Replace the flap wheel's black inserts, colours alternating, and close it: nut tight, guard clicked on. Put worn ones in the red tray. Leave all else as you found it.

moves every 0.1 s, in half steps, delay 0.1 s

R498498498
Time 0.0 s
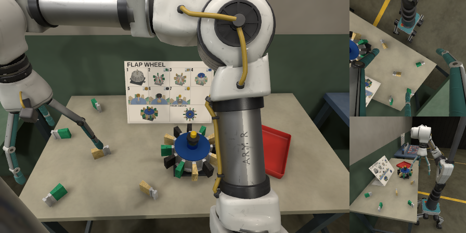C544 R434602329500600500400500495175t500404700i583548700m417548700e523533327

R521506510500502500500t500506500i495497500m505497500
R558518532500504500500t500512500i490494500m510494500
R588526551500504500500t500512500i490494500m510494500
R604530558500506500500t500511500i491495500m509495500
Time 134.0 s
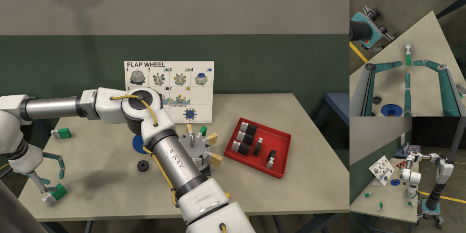C544 R400669342506599509456495590037t500476699i521513700m479512699e483592348

R500550498
R500544498
R500530498
hold
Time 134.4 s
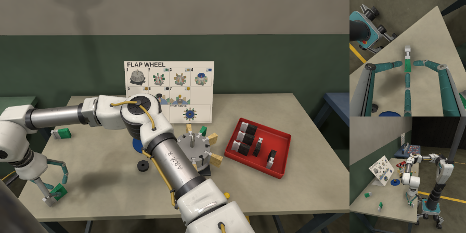C544 R399679342506599509456495590037t500476699i521513700m479512699e483597348

R500502498
hold
hold
Rt500511500i490494500m508496500
hold
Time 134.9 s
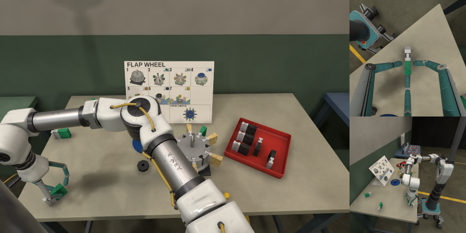C544 R399680342506599509456495590037t500476699i521513700m479512699e482598348

hold
Rt500503500m503498500
Rt500505500i494496499m505496500
Rt500507500i492495498m506495500
Rt500509499i490493497m508494499
Rt500510498i488492496m509493497
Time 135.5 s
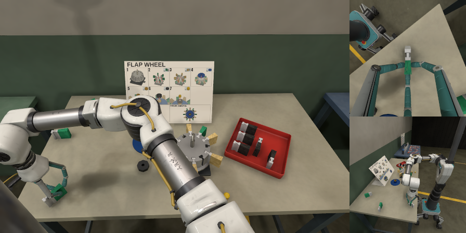C544 R399680342506599509456495590019t500486701i513508701m485509701e483598348

Rt500511496i487491494m510493495
Rt500511494i486490493m509493495
hold
hold
hold
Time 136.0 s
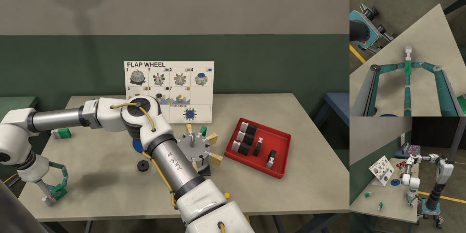C544 R399681342506599509456495590018t500486699i512508700m485508700e483598348

R500464498
R502432498
R510408499500502500500
R526408500500508500500
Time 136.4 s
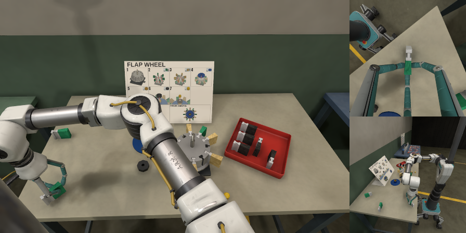C544 R399675342506599509456494590018t500486699i512508699m485508700e483595348

R560428504500524500500e555452518
R596450509500540500500
R622468511500550500500
R631474512498554500500
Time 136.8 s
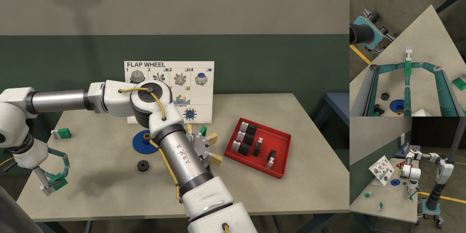C544 R408662343507599509468494594018t500486699i512508699m485508700e492586351

R633476512498556498500
R631476512498556498500
R629478512498554498500
R629478512498554498500
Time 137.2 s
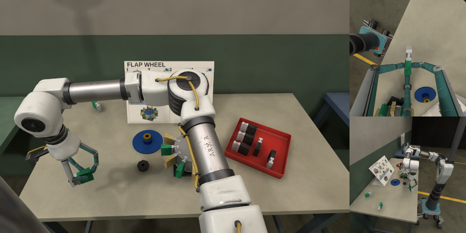C544 R432658345509599505502494600018t500486699i512508699m485508700e514583357

R629478512498554498500
R628476511500554498500
R628476511500554498500e632484482
R628478511500556498500e632488474
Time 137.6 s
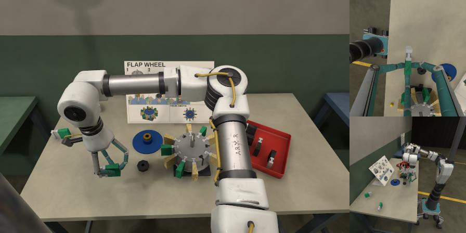C544 R453655347510600502531495595018t500486699i512508699m485508700e538581357

R628478511498556498500e635494466
R628480511498554498500e631498458
R628484511500554498500
R628488511500554498500
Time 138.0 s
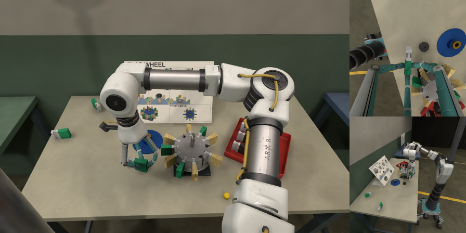C544 R477651350510600499562495579018t500486699i512508699m485508700e562579351

R630492510498554498500
R629492512498554498500
R629492512500554498500e616522418
R629494512500554498500e611520410
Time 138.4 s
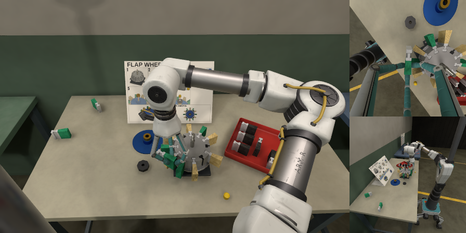C544 R501649352509600495584495553018t500486699i512508699m485508700e585582340

R628494511500554498500e603522405
R622498511500552498500
R594514507500540498500
R560530504500526498500
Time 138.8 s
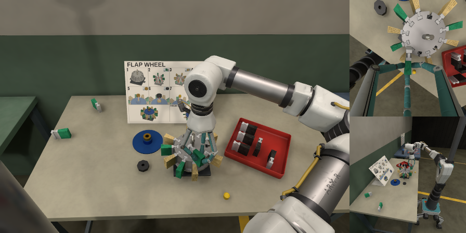C544 R525649354506600492597496522018t500486699i512508699m485508700e603586324

R528528500500512498500
hold
hold
hold
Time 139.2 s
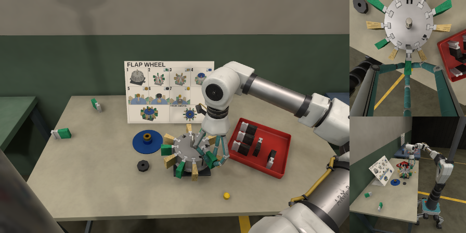C544 R536653355505599491600495506018t500486699i512508699m485508700e608590318

hold
hold
R496498500
R494498500
hold
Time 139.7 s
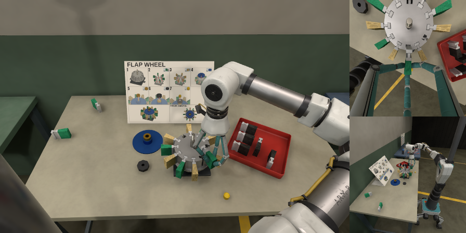C544 R536653355506599491600495507018t500486699i512508699m485508700e608589318

R496496498
hold
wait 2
R498500498500498498500
R496502498498498496500
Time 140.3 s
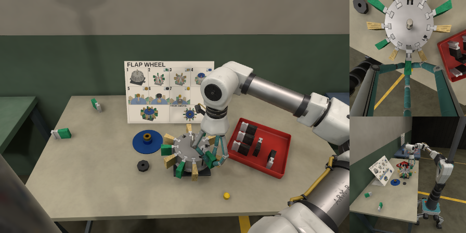C544 R535653355506599491600495507018t500486699i512508699m485508700e608589318

R496504498
R496506498
hold
R500502496
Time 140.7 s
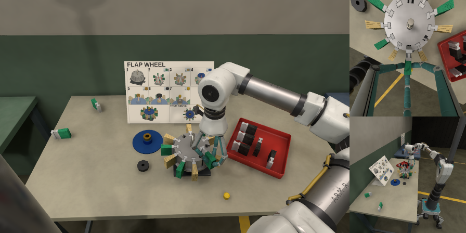C544 R535654355507599491599493508018t500486699i512508699m485508700e607589320

hold
R498498498
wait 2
R496500498500498500500
R498502498
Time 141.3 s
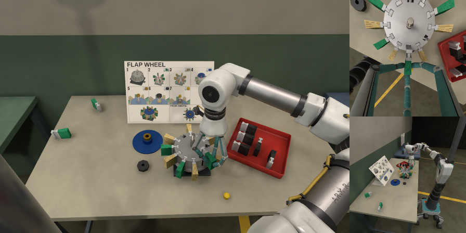C544 R536655355507599491599493507018t500486699i512508699m485508700e607590319

R498504498
R498504498
R496502498
R496500498
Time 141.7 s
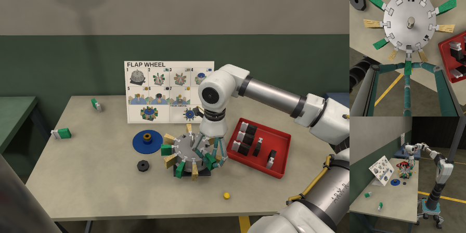C544 R536656355507599490599493508018t500486699i512508699m485508700e607590320

R496502498
R498502498
R498502498
hold
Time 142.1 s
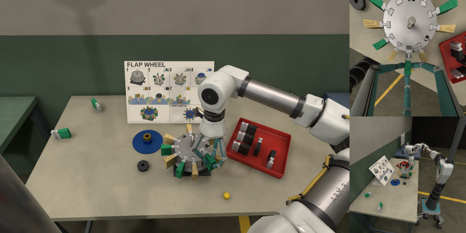C544 R535656355507599490599493508018t500486699i512508699m485508700e607590320

hold
hold
R498506498
R498516498
R498528498
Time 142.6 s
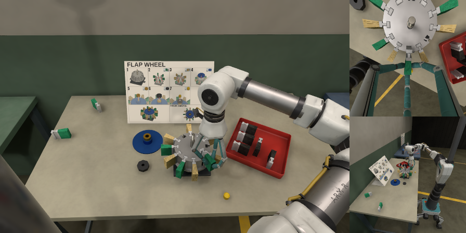C544 R535657355507599491599493508018t500486699i512508699m485507700e607591320

R498534498
R498538496
R498538498e506510494
R498532498
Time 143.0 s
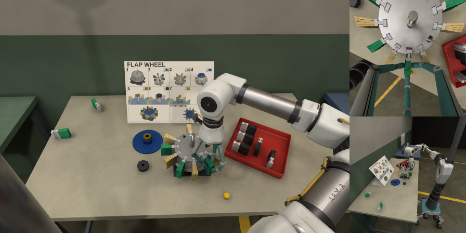C544 R535664355507599490599493508018t500486699i512508699m485507700e608593320

R498522498
R498512496
hold
hold
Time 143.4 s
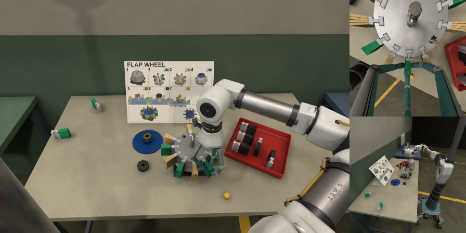C544 R535668355507599490599493508018t500486699i512508699m485507700e608594320

hold
Rt500501500i500499500m501500500
Rt500499500i499500500m500500501
Ri501500500m499500500
Rt500499500i501500500m499500500
Rt500498500i502501500m498501500
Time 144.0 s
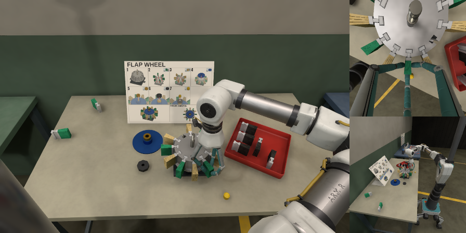C544 R536668355507599491599493508021t500484699i514509700m484508700e608594320

Rt500497500m497502500
Rt500494500i505502500m496503500
hold
hold
Rm500501499
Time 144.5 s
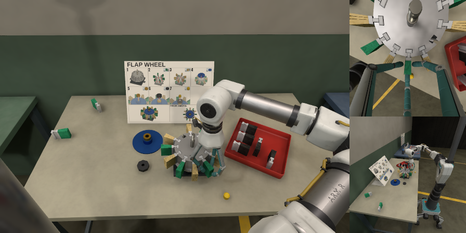C544 R536668355507599490599493508031t500478699i518511700m480511700e608594320

R498480500
R498448500
R498414498504500502500
R498394496508500507500
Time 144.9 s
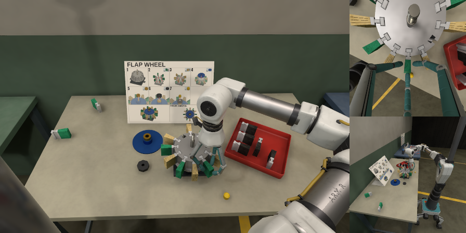C544 R536665355507599491599493508033t500477699i519511700m480511699e608593320

R500382494511500509500
R500374494513500511500e517470463
R500394494511500509500e512472469
R498436496
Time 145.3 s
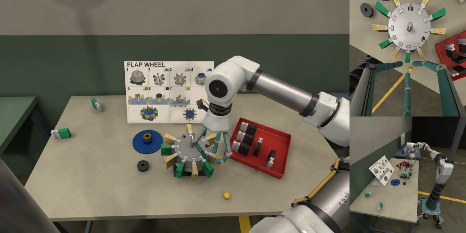C544 R535648355503600496600497508033t500477699i519512700m480511699e610588315

hold
R498494500
hold
hold
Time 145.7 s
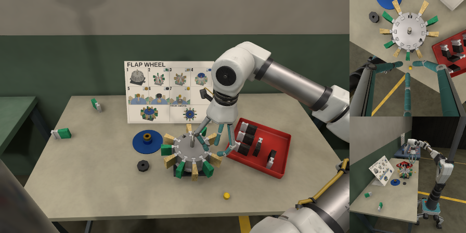C544 R535637355500600500600500508033t500477699i519512700m480511699e610585313

R496498496502500500500 B501503502
B505510507
B510522515
B514533523
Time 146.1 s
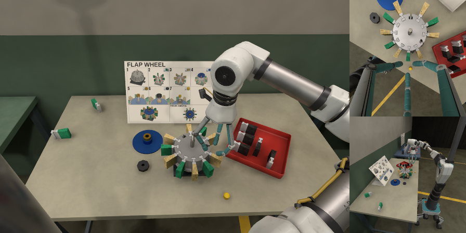C544 R534637356499600500600501509033t500477699i519512700m480511699e608585315

R484496500 B518543529
B522550534
B524555538
B524558540
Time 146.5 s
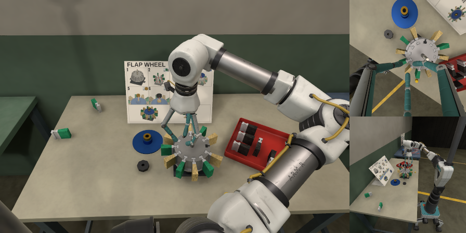C544 R505637367500600500598500518033t500477699i519512700m480511699e582584334

B524558540
B523555539
B522550536
B519544531
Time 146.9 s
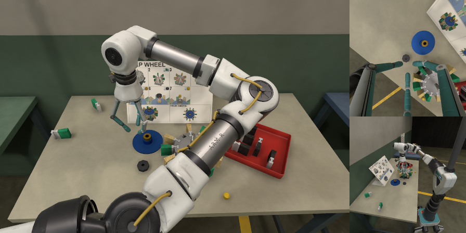C544 R464637378500600500596500530033t500477699i519512700m480511699e546585354

B516536525
B512526519
B507515511
hold
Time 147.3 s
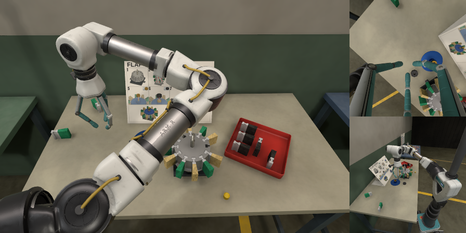C544 R437637383500600500593500537033t500477699i519512700m480511699e523586364

hold
hold
hold
hold
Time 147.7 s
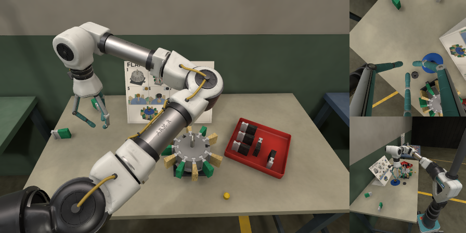C544 R437637383500600500593500538033t500477699i519512700m480511699e521586365

hold
R456516513499484497500t500498500i502501499m498501500 B500500500
R422536534498470495500
R395550549497460492500i502501500
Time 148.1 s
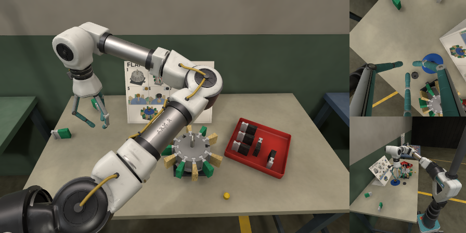C544 R435638384500600500592500540033t500477699i520512700m480512699e519585366

R389552551497458492500
R392552545497456492500e390500560
R392552545498456493500
R391552547500456494500
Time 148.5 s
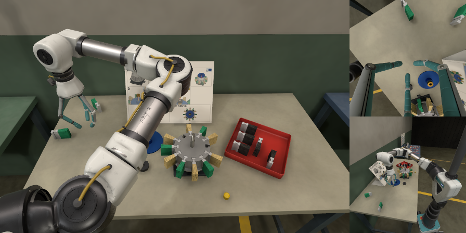C544 R416648393506600497578497562037t500475699i522513700m478512699e498584379

R391552547500456494500
R394552546500456494500
R392552545500456494500
R392552545503456493500
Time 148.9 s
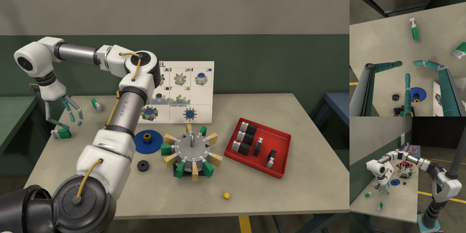C544 R397657402511599498558495581037t500475699i522513700m478512699e476586387

R397548543503460493500
R431532528504472495500
R467514513
hold
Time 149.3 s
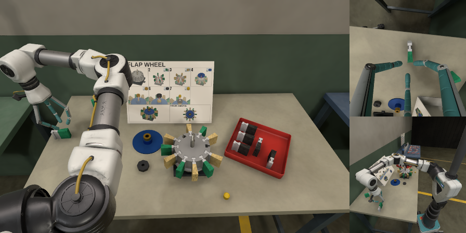C544 R379666410517599502536492593037t500475699i522513700m478512699e455591390

hold
hold
R500516500
R502534501
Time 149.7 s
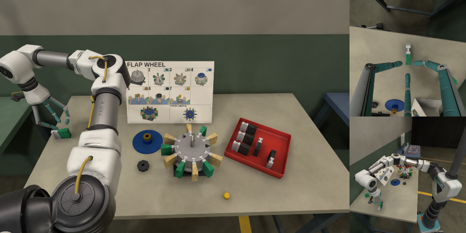C544 R379667411516599503535492593037t500475699i522513700m478512699e454591390

R502548501
R500548500
R499548497499498502500
R500544496
